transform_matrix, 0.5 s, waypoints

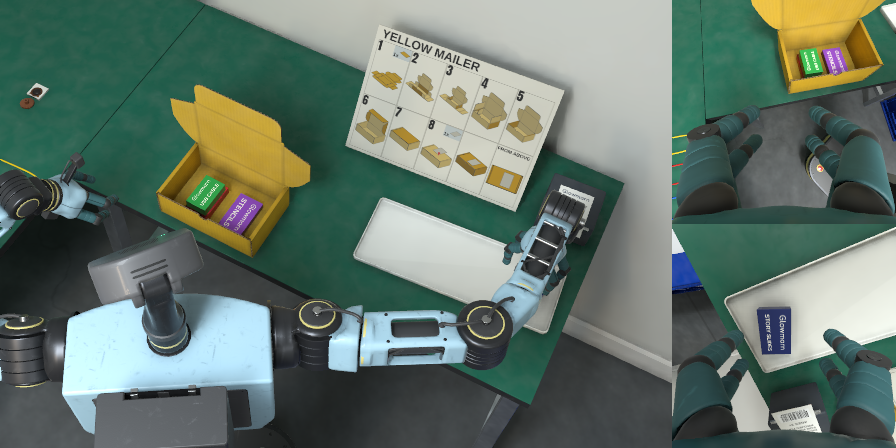R 285 -698 104, 0 1 -100, 74 67 1, 83, tips 18 -50 131, 19 49 131, -19 49 131, -19 -50 131. L 453 170 192, 45 -45 -77, -71 -71 0, 50, tips 19 33 131, 19 -33 131, -19 -33 131, -19 33 131. Base. Camera -527 -164 1692, 51 -8 -86, -8 -100 4
right matrix: -0.674 0.739 0.003 0.285 0.739 0.674 0.014 -0.698 0.008 0.011 -1.000 0.104; gripper: 0.083; thumb: 0.018 -0.050 0.131; index: 0.019 0.049 0.131; middle: -0.019 0.049 0.131; ring: -0.019 -0.050 0.131
left matrix: 0.544 -0.708 0.450 0.453 -0.543 -0.706 -0.455 0.170 0.640 0.003 -0.769 0.192; gripper: 0.050; thumb: 0.019 0.033 0.131; index: 0.019 -0.033 0.131; middle: -0.019 -0.033 0.131; ring: -0.019 0.033 0.131
base: 0.000 0.000 0.000

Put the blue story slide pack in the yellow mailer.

right matrix: -0.666 0.746 0.001 0.281 0.746 0.666 -0.006 -0.716 -0.005 -0.003 -1.000 0.103
left matrix: 0.545 -0.708 0.450 0.453 -0.543 -0.706 -0.455 0.170 0.639 0.003 -0.769 0.192; index: 0.019 -0.034 0.131
